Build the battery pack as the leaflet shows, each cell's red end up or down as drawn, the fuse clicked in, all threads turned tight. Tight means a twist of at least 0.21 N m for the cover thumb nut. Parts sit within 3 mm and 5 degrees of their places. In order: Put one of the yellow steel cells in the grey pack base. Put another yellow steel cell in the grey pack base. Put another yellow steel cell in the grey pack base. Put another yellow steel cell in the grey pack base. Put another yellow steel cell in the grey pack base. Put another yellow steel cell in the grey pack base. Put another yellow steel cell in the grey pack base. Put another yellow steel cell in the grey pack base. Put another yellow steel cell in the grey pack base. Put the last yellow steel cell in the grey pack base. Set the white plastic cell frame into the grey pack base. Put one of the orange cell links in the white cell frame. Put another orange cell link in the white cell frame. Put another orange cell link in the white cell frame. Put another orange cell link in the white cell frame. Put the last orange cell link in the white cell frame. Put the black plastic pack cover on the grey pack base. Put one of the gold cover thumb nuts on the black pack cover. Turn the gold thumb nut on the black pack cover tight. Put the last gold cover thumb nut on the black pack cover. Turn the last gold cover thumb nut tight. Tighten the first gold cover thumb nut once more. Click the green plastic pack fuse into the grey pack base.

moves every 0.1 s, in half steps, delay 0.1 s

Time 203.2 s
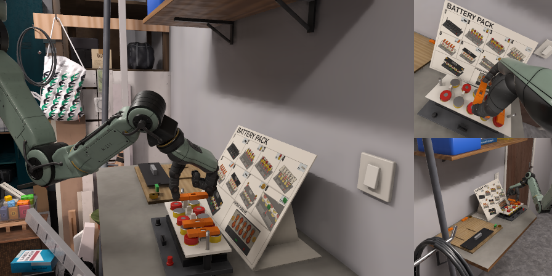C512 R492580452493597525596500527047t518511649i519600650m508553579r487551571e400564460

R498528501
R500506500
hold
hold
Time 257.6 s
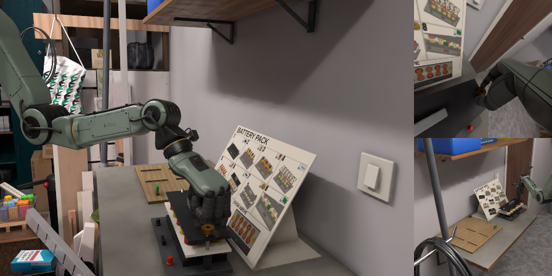C512 R500585420500600500577500436015t519533649i521580651m508553582r487549574e395539468

Rt500495500i499505500m500500501
Rt500494500i499506499m500500503r500499503
Ri499504499r500499504
Rm500500503r500499504
Rm500500503r500500503
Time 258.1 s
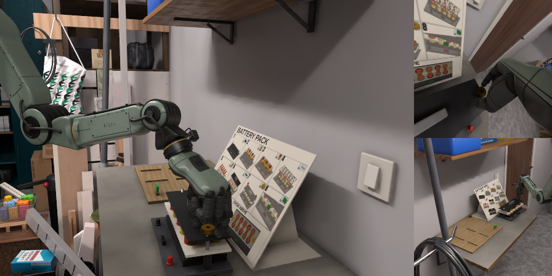C512 R500585420500600500577500436023t519527649i520586650m508552585r487548577e395539468

hold
R495498504m500500503
R489498509
R479498506m500500502
R468498494
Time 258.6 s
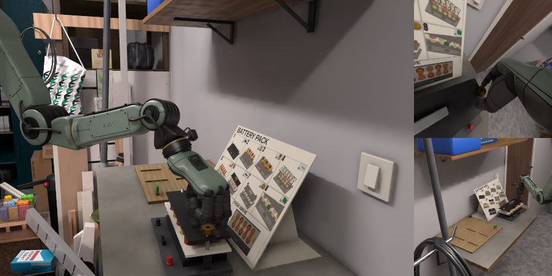C512 R499585421500600500577500436023t519527649i519586650m508552588r487548579e394540469

R461500492i500497500
R458502505
R466500521i501494500
R480500536i501493499
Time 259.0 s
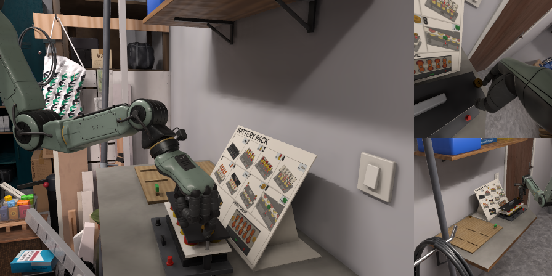C512 R492585420500600500577500436025t519527649i519590650m508552589r487548579e388544470

R499500541i501495499
R518502539
R531502527
R539502511i500501501
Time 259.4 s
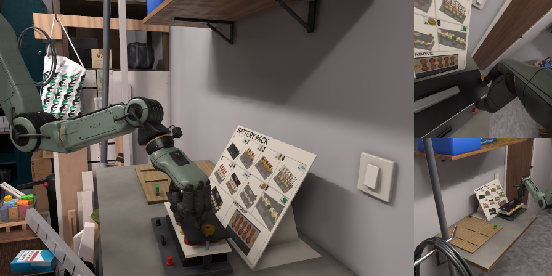C512 R491585428500600500577500436022t519527649i520583649m508552589r487548579e386545473

R538500493i499504501
R530500477i499504501
R517498467i498506501
R501498459i498507501
